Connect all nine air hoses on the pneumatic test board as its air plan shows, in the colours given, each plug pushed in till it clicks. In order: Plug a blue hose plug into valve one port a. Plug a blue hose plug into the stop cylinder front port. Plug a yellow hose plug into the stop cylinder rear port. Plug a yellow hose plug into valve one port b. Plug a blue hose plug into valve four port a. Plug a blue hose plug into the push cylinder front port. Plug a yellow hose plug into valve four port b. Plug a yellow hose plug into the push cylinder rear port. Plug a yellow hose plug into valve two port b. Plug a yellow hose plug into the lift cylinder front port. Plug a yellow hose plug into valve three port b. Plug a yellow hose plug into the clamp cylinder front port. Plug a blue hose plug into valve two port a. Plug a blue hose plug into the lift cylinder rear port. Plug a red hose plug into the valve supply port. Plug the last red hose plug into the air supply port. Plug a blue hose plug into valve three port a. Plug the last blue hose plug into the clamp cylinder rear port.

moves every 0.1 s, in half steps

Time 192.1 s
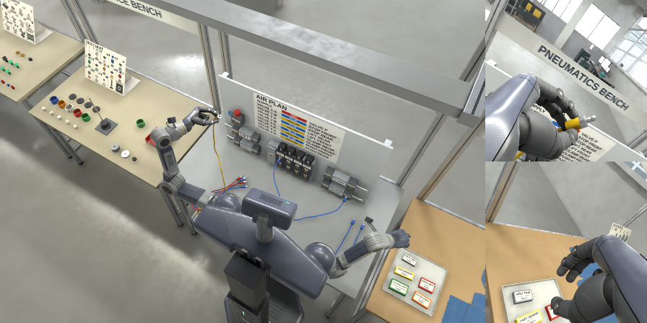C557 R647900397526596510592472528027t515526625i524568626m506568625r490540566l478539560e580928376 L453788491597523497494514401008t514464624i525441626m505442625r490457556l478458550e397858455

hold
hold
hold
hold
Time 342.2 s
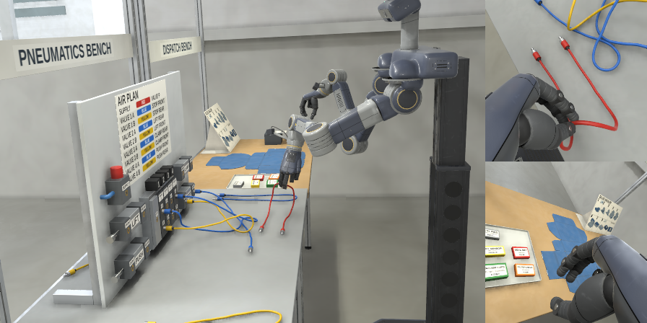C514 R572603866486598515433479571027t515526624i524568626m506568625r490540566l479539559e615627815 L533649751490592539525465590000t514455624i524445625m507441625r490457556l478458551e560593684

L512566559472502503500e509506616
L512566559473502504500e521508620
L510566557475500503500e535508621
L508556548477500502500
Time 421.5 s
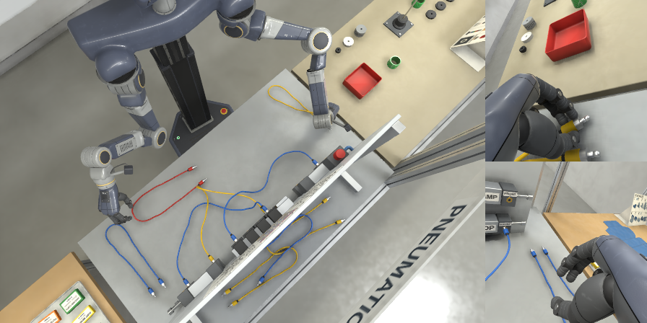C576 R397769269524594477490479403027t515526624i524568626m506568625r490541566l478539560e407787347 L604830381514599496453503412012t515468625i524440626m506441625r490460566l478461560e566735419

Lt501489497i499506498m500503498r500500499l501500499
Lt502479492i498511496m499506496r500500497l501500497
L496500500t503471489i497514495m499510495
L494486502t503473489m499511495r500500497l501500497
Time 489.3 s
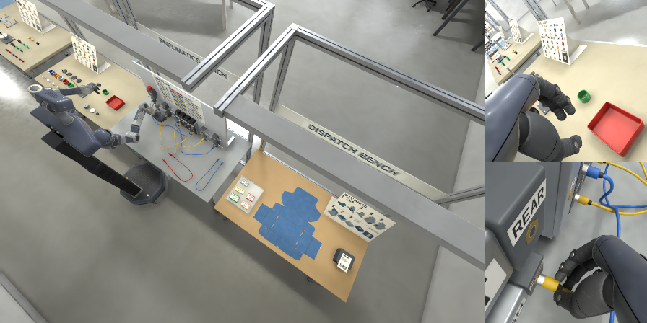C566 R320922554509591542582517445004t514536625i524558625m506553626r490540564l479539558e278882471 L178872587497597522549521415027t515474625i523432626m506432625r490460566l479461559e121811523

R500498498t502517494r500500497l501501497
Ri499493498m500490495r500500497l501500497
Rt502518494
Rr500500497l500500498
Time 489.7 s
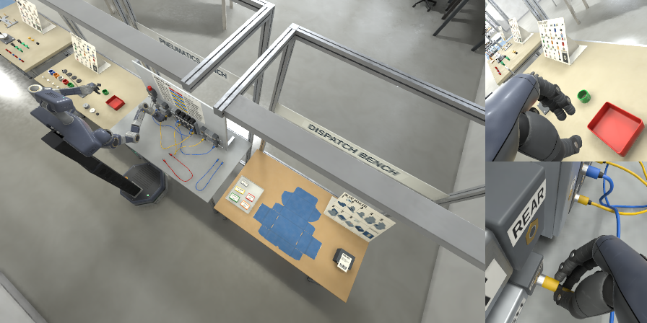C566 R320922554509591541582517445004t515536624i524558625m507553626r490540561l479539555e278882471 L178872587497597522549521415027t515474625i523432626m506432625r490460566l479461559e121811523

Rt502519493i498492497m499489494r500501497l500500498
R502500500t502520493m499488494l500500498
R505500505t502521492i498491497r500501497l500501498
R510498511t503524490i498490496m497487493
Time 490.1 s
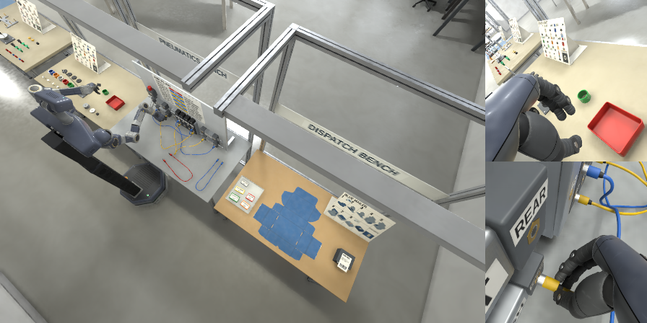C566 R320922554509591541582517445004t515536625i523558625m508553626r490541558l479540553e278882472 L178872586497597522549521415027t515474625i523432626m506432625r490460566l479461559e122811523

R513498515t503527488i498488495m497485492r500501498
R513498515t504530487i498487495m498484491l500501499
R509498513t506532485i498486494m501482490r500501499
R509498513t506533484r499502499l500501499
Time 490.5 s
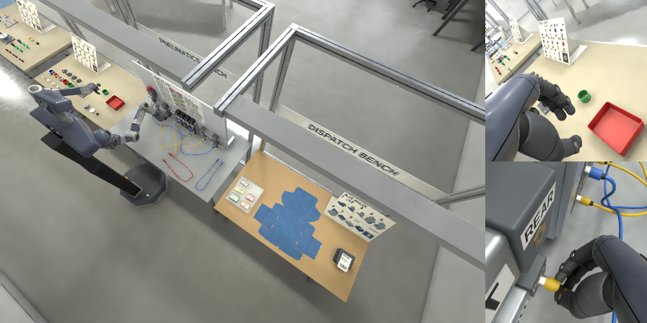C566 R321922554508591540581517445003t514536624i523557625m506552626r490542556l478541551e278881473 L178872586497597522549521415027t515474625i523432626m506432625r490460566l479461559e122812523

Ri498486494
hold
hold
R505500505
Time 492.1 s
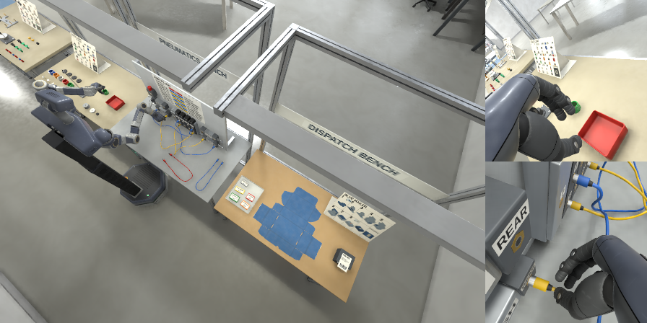C566 R319915549509591541583516446011t516535624i524562625m506561625r490541561l479539557e277884469 L194866582497596527537527411027t515474625i523432626m506432625r490460566l479461559e128809531

R488422448489478493500t499486501i500509501 L585462465509520504500
R493432453486472490500t500494500m500504500r500500502l500500502 L588464468509524506500e562498559
R495446462484470488500t500499500 L588466470511526507500e558514556
R496452468485470486500r500500502 L579468474511528505500e552520542
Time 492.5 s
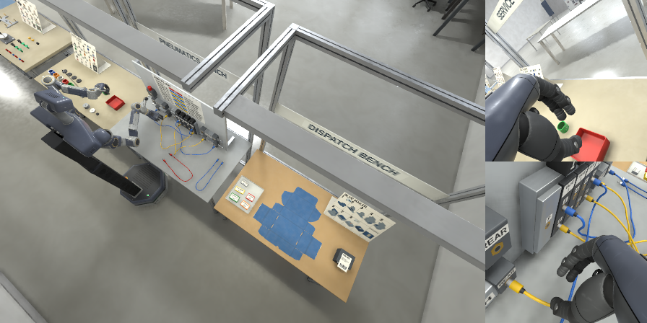C566 R317901540508594533593505464027t515525624i524568625m506568625r490541564l478539559e277887464 L213858575499593535519535408027t515474625i523432626m506432625r490460566l479461559e141808544

R494452468485468484500r500500502 L568472476514528503500e542512531
R494450466487468485500 L558474475514530503500e534500519
R492452465489470485500r500499501 L551478476514530501500e526504513
R494452466490472483500 L547480479516530502500e512504509
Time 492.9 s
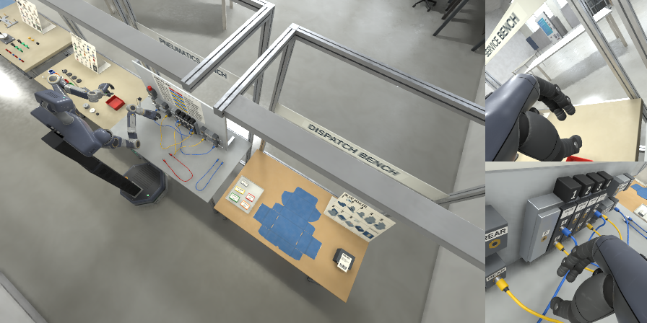C566 R316892534511595528599493484027t515526625i524568625m506568625r490541566l478539560e278890459 L225853572504590543501543410027t515474625i523432626m506432625r490460566l479461559e149809549

R494454468490472483500 L544480480516530502500e507500506
R495454470492470482500 L544480482515528499500e505508505
R497454470494470482500 L544482482515528499500e505512505
R499454471494472482500 L544482482515530498500e502516500
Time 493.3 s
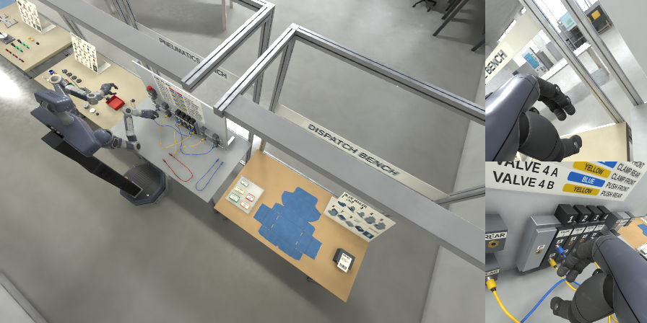C566 R315882527519595525597479508027t515526625i524568625m506568625r490540566l478539560e279892454 L235849569514585551481553418027t515474625i523432626m506432625r490460566l479461559e151811550

R498456473494472482500 L542482481513530497500e495512497
R499456477497472481500 L542482481513528497500
R503456480499474481500 L542480481516528496500
R506454483499474481500 L542482481514530493500
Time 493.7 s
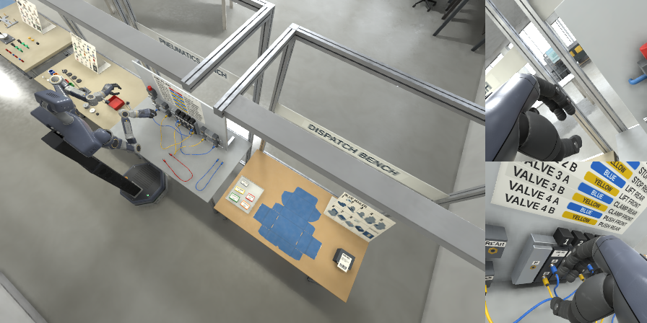C566 R315871522528592527588465530027t515526625i524568625m506568625r490540566l478539560e280893451 L246844565530577556464563432027t515474625i523432626m506432625r490460566l479461559e150812550

R506456485500474482500 L539484485512528495500e487502493
R507456487502474482500 L523488489507516496500e495498497
R507456487502474482500
R508458485502476482500
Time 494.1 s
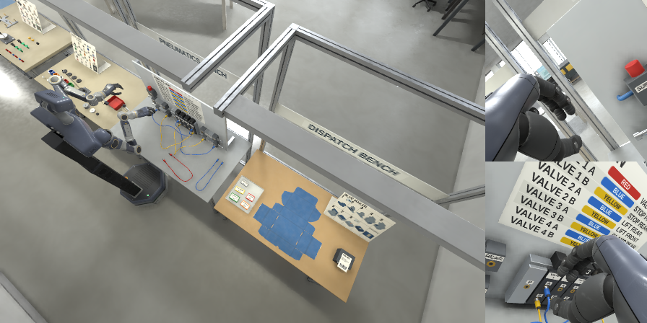C566 R317861520534588534575453547027t515526625i524568625m506568625r490540566l478539560e281894448 L250843563537574556459567438027t515474625i523432626m506432625r490460566l479461559e148812549

R510458486504476483500
R509458488506474485500
R508458485506474485500
R508458485508476483500
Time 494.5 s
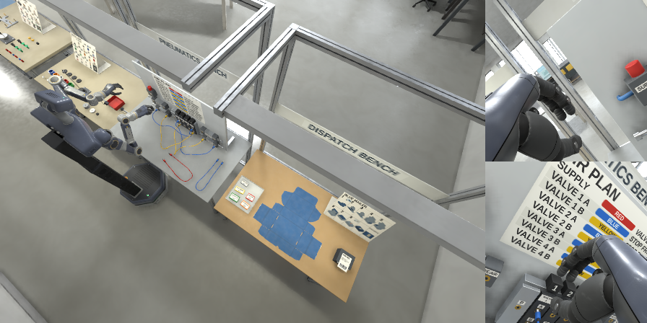C566 R319852518537582544558443558027t515526625i524568625m506568625r490540566l478539560e283894446 L250843563537574556459567438027t515474625i523432626m506432625r490460566l479461559e148812549

R510458486508478483500
R510458486510478486500
R509460488509478488500
R504476491506486491500
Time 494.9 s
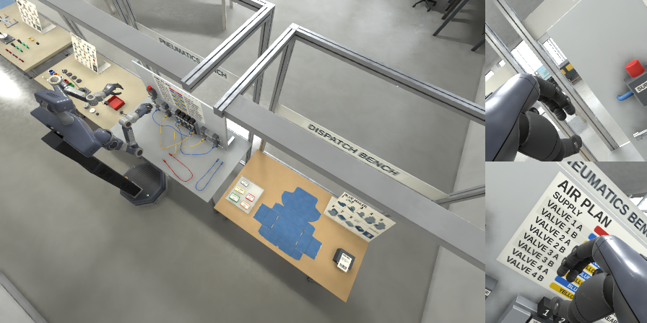C566 R321843517537575555542434562027t515526625i524568625m506568625r490540566l478539560e285894445 L250843563537574556459567438027t515474625i523432626m506432625r490460566l479461559e148812549

R501492494
hold
hold
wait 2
L502498499
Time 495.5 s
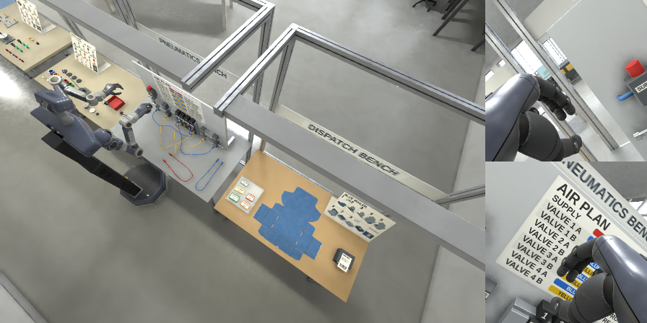C566 R321843517537574556541433562027t515526625i524568625m506568625r490540566l478539560e285894445 L250843563537574556459567438027t515474625i523432626m506432625r490460566l479461559e148812549

hold
hold
hold
B500499500
B499497500
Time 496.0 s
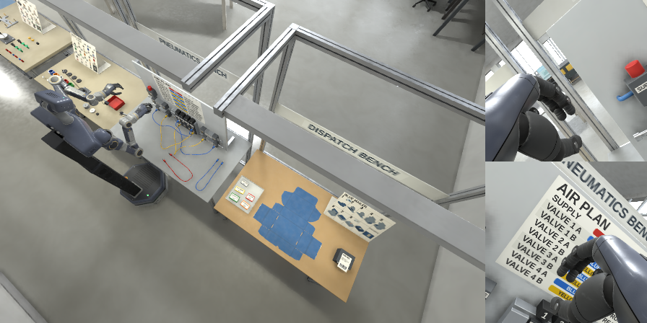C566 R321843516537574556541433562027t515526625i524568625m506568625r490540566l478539560e285894444 L250843564537574556459567438027t515474625i523432626m506432625r490460566l479461559e148812549

B498493500
B497489500
L504498493 B496485500
B494481500
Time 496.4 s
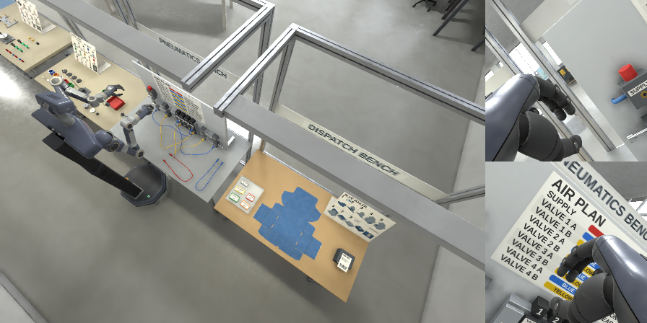C566 R325843512537574556541433562027t515526625i524568625m506568625r490540566l478539560e288894441 L254843559537574556459567438027t515474625i523432626m506432625r490460566l479461559e152812546

B493477500
B492474500
B491471500
B490467500
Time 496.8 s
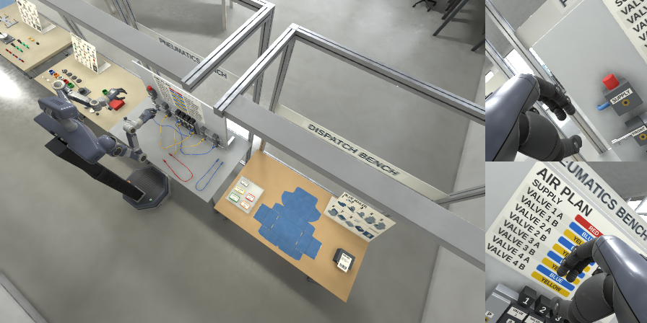C566 R332843503537574556541433562027t515526625i524568625m506568625r490540566l478539560e296894432 L262843550537574556459567438027t515474625i523432626m506432625r490460566l479461559e159812536

B490464500
B489461499
B487457499
B486454500
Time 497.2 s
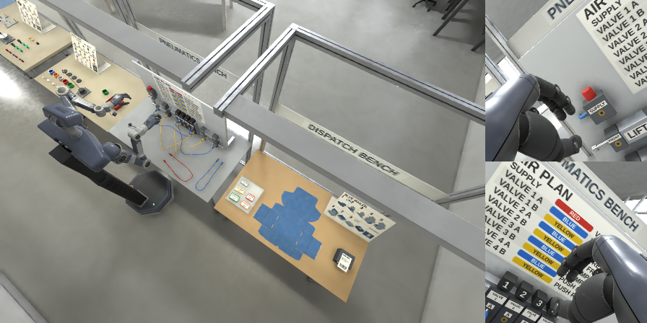C566 R345843488537574555541433562027t515526625i524568625m506568625r490540566l478539560e307894418 L274843536537574556459567438027t515474625i523432626m506432625r490460566l479461559e171812523

B486452500
B485449500
B484446500
B483443500
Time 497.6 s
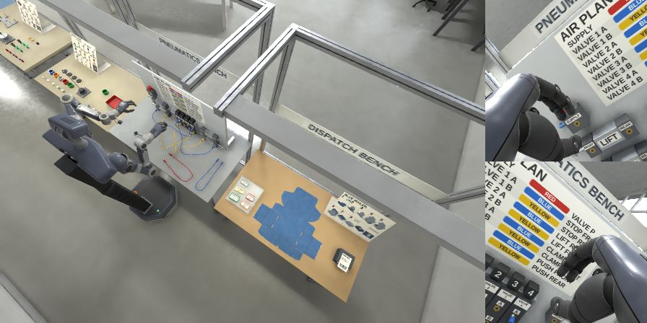C566 R358843472537574555541433562027t515526625i524568625m506568625r490540566l478539560e322894400 L287843520537574556459567438027t515474625i523432626m506432625r490460566l479461559e186812505

B483441500
B482439500
B481437499
B481436499
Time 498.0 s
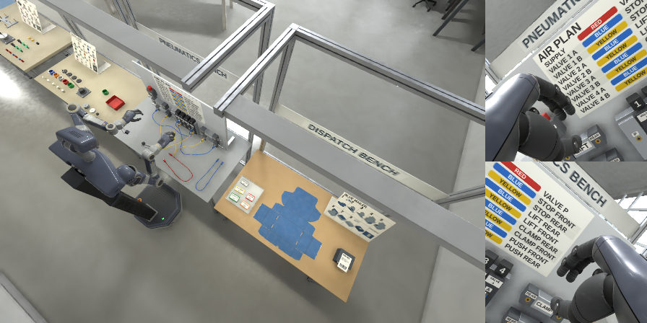C566 R379843448538574555541433562027t515526625i524568625m506568625r490540566l478539560e340894379 L308843495537574556459567438027t515474625i523432626m506432625r490460566l479461559e204812484

B481434500
B480432500
B479431500
B479430500
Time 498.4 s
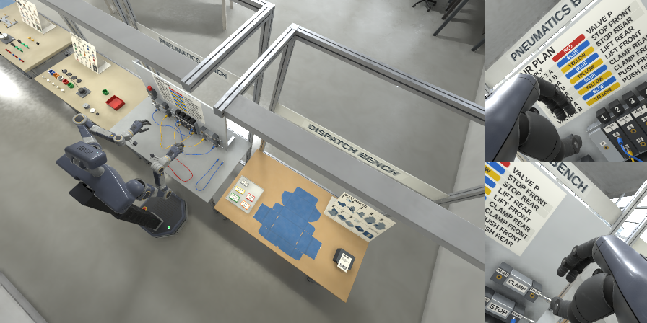C566 R399843424537574555541433562027t515526625i524568625m506568625r490540566l478539560e360894355 L328843471537574556459567438027t515474625i523432626m506432625r490460566l479461559e224812460

B479429500
B479429499
B479429499
B479428500
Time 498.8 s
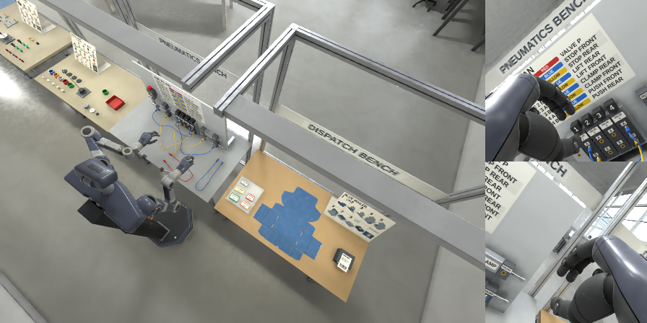C566 R420843399538574555542433562027t515526625i524568625m506568625r490540566l478539560e381894330 L350843446537574556459567438027t515474625i523432626m506432625r490460566l479461559e245812435

B479427500
B479428500
B479429500
B479429499
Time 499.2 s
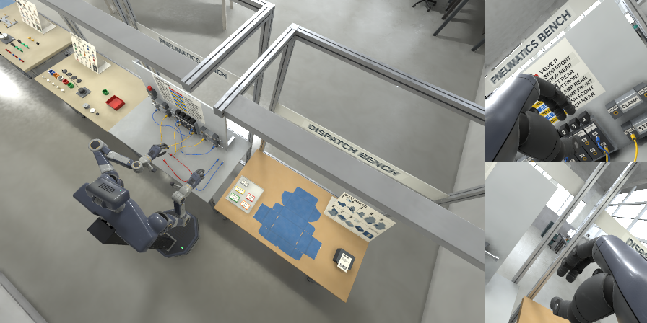C566 R441843373538574555542433562027t515526625i524568625m506568625r490540566l478539560e402894305 L371843420537574556459567438027t515474625i523432626m506432625r490460566l479461559e266812410

B479429499
B479430500
B480432500
B480433500
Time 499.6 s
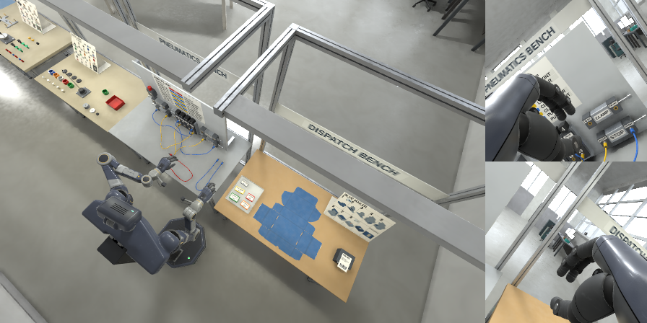C566 R462843348538574555542433561027t515526625i524568625m506568625r490540566l478539560e423894280 L392843396537574556459567438027t515474625i523432626m506432625r490460566l479461559e287812385

B481435500
B481437500
B482438499
B482440499
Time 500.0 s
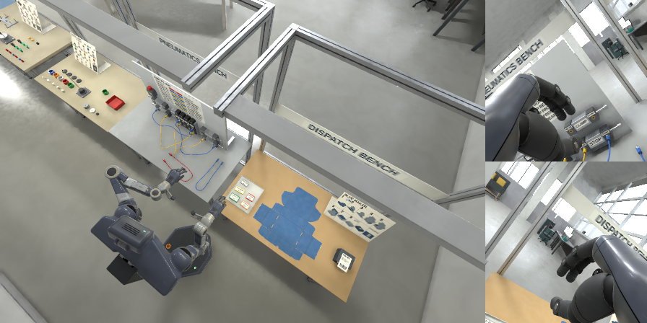C566 R480843326538574555542433561027t515526625i524568625m506568625r490540566l478539560e442894257 L410843374537574556459567438027t515474625i523432626m506432625r490460566l479461559e306812363

B483443500
B484445500
B485447500
B485450500
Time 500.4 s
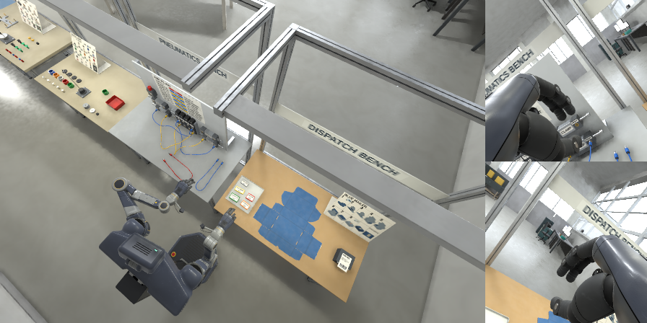C566 R496843307538574555542433561027t515526625i524568625m506568625r490540566l478539560e458894238 L426843354537574556459567438027t515474625i523432626m506432625r490460566l479461559e322812343

B486453500
B487456500
B488459500
B489462500
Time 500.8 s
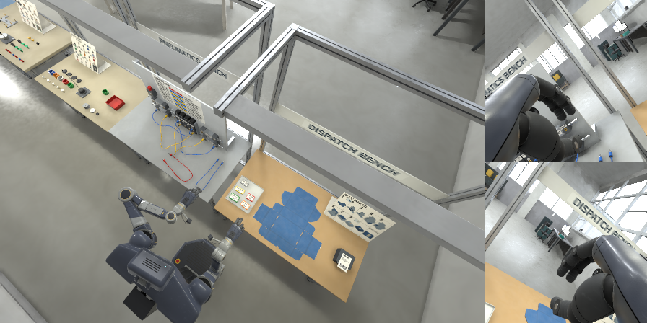C566 R509843292538574555542433561027t515526625i524568625m506568625r490540566l478539560e471894222 L439843339537574556459567438027t515474625i523432626m506432625r490460566l479461559e335812327

B490466500
B491469500
B492472499
B493476500
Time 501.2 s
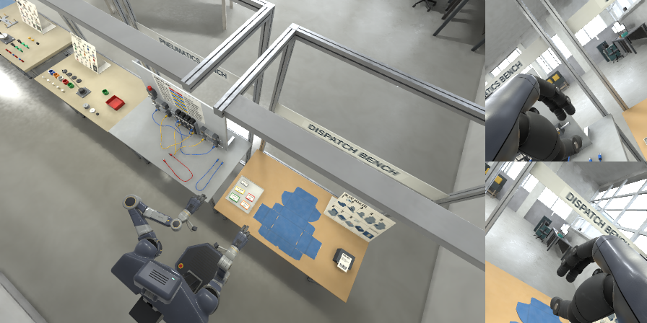C566 R518843281538574555542433561027t515526625i524568625m506568625r490540566l478539560e481894210 L448843329537574556458567438027t515474625i523432626m506432625r490460566l479461559e345812316

B494480500
B495484500
B496487500
B497491500
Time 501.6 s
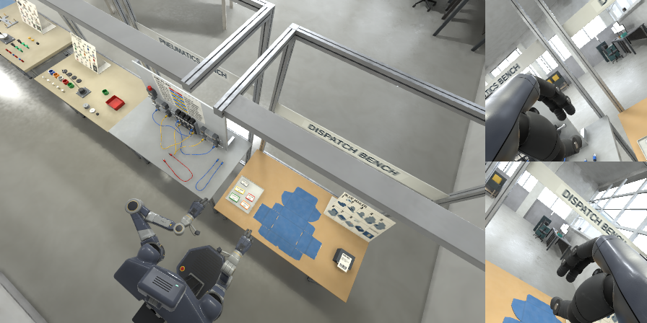C566 R522843275538574555542433561027t515526625i524568625m506568625r490540566l478539560e485894204 L452843323537574556459567438027t515474625i523432626m506432625r490460566l479461559e350812310

B498495500
B499498500
B500496500
B500492500
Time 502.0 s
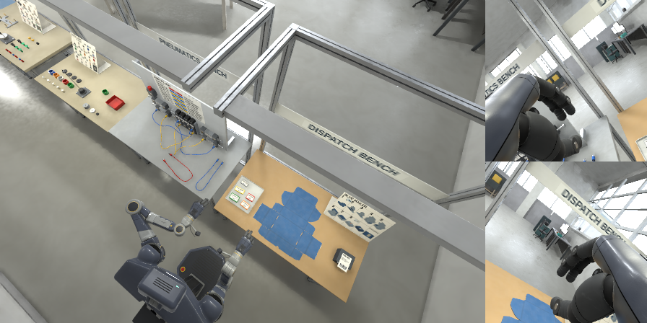C566 R523842275538574555542433561027t515526625i524568625m506568625r490540566l478539560e487894203 L453843322538574555459567438027t515474625i523432626m506432625r490460566l479461559e351812309

B499488500
B498483500
B497477500
B497473500
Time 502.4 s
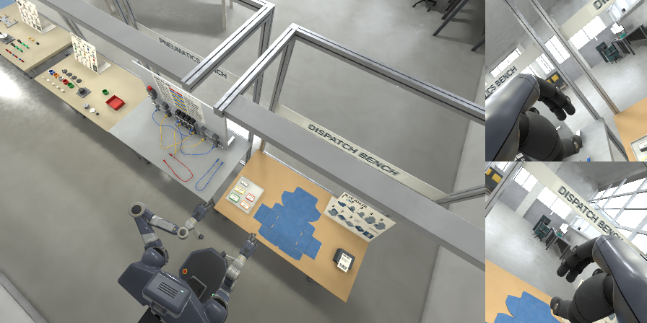C566 R530843269538574555542433561027t515526625i524568625m506568625r490540566l478539560e492894198 L460843317538574555459567438027t515474625i523432626m506432625r490460566l479461559e357812304

B497469500
B497465500
B496460500
B495456500
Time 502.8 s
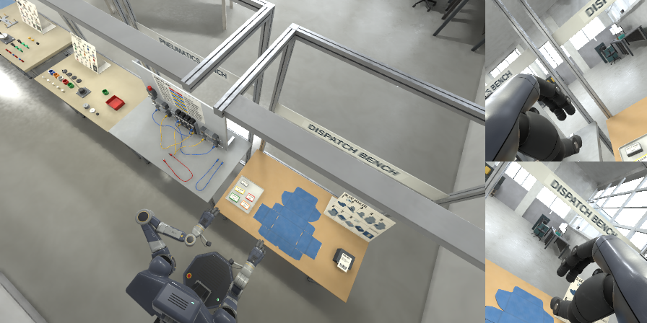C566 R542843259538574555542433562027t515526625i524568625m506568625r490540566l478539560e504894188 L472843307538574555459567438027t515474625i523432626m506432625r490460566l479461559e369812294

B495453500
B495449500
B495445500
B494442500
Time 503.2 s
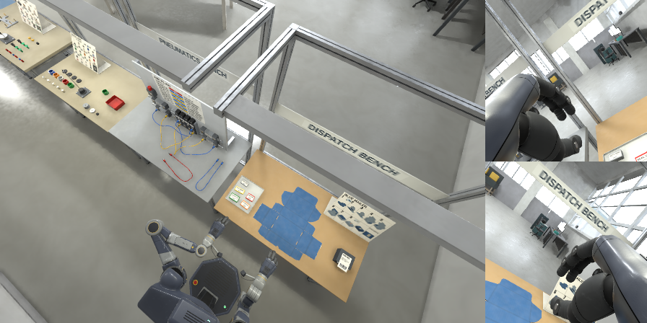C566 R560843244538574555542433561027t515526625i524568625m506568625r490540566l478539560e521894174 L490843291538574555459567438027t515474625i523432626m506432625r490460566l479461559e386812280

B494440500
B494437501
B494434501
B493432500
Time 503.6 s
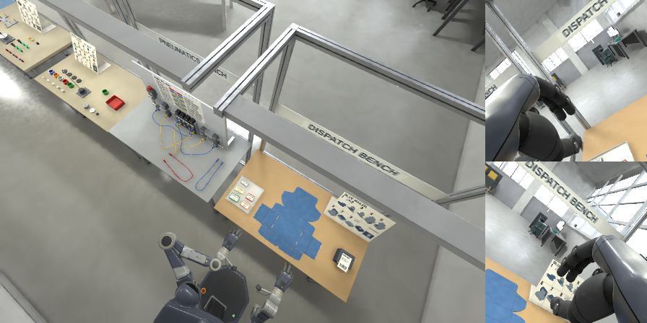C566 R582843226538574555542433562027t515526625i524568625m506568625r490540566l478539560e543894157 L512843274537574556459567438027t515474625i523432626m506432625r490460566l479461559e407812262

B493431500
B493429500
B493428500
B492427500
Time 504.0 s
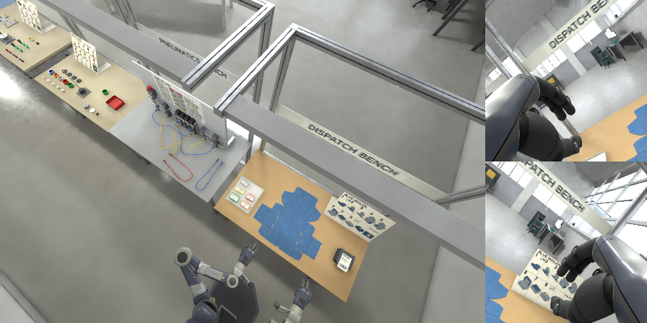C566 R606843206538574555542433561027t515526625i524568625m506568625r490540566l478539560e567894137 L536843253537574556459567438027t515474625i523432626m506432625r490460566l479461559e431812242

B492426500
B492426500
B493426500
B493427500
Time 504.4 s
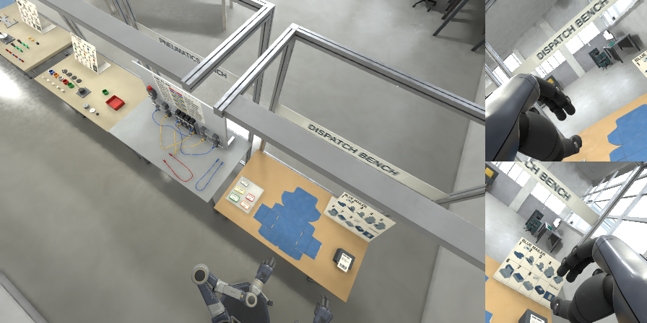C566 R628843187538574555542433561027t515526625i524568625m506568625r490540566l478539560e592894116 L558843235537574556459567438027t515474625i523432626m506432625r490460566l479461559e456812221

B493427501
B493428501
B493430500
B493432500
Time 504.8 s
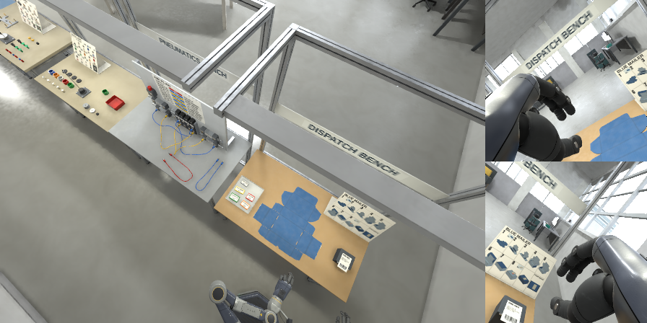C566 R656843165538574555542433561027t515526625i524568625m506568625r490540566l478539560e617894096 L586843212537574556459567438027t515474625i523432626m506432625r490460566l479461559e481812201

B493433500
B493435500
B494438500
B494441500
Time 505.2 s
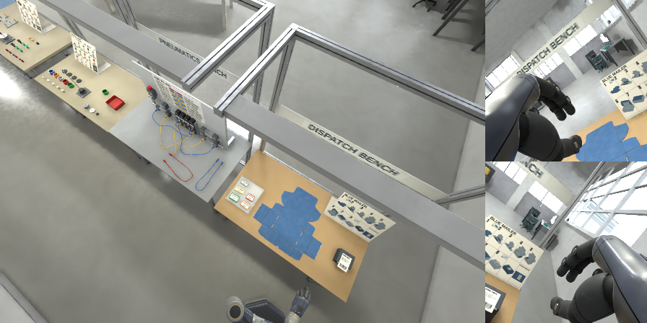C566 R678843147538574556542433561027t515526625i524568625m506568625r490540566l478539560e639894077 L608842194537574556459567438027t515474625i523432626m506432625r490460566l479461559e503812183

B494444500
B495447500
B495450500
B495454500
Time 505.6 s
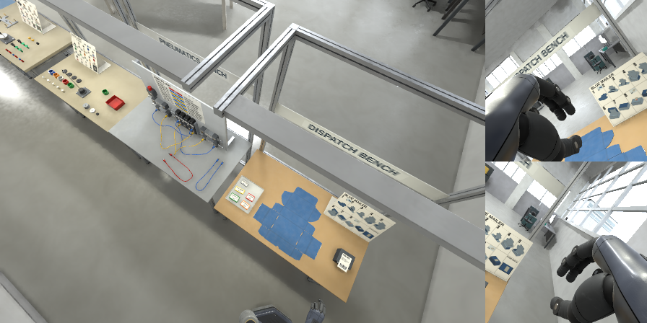C566 R696843132537574555542433562027t515526625i524568625m506568625r490540566l478539560e657894062 L625843180537574556459567438027t515474625i523432626m506432625r490460566l479461559e521812168

B496458500
B497462500
B497466501
B497471501
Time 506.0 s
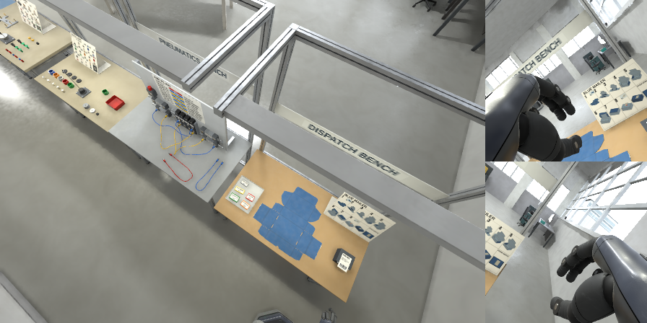C566 R708843122537574556542433562027t515526625i524568625m506568625r490540566l478539560e671894052 L638843169537574556459567438027t515474625i523432626m506432625r490460566l479461559e534812157

B497476500
B498480500
B498484500
B499489500
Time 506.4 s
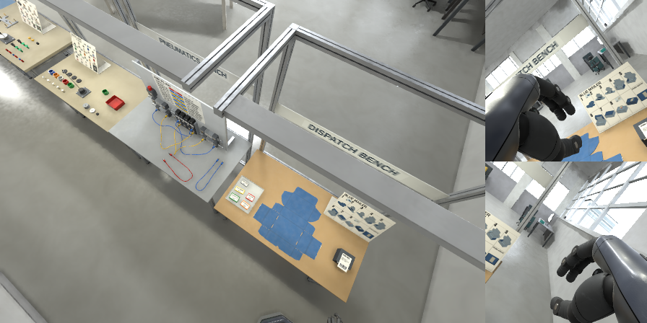C566 R714843117537574556542433562027t515526625i524568625m506568625r490540566l478539560e678894046 L644843164537574556459567438027t515474625i523432626m506432625r490460566l479461559e541812151

B500494500
hold
hold
hold
